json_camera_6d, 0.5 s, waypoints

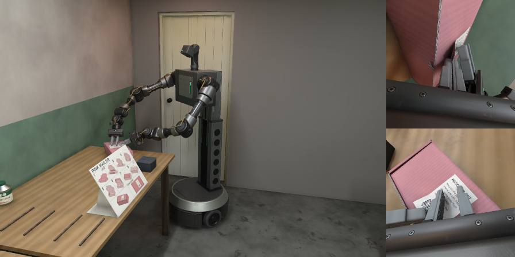R -589 117 2156, 1 85 -52, -100 1 -1, 25. L -528 112 2180, -92 37 7, -36 -81 -45, 0. Base. Camera 816, 1 -96 -28
{"right": {"position": [-0.589, 0.117, 2.156], "rotation": [-0.001, -0.519, -0.855, -1.000, 0.013, -0.006], "gripper": 0.025}, "left": {"position": [-0.528, 0.112, 2.180], "rotation": [0.108, 0.444, -0.890, -0.365, -0.815, -0.451], "gripper": 0.000}, "base": [0.000, 0.000, 0.000]}

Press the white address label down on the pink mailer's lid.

{"right": {"position": [-0.590, 0.125, 2.159], "rotation": [-0.001, -0.519, -0.855, -1.000, 0.011, -0.006], "gripper": 0.025}, "left": {"position": [-0.528, 0.109, 2.180], "rotation": [0.107, 0.441, -0.891, -0.366, -0.816, -0.448], "gripper": 0.000}, "base": [0.000, 0.000, 0.000]}
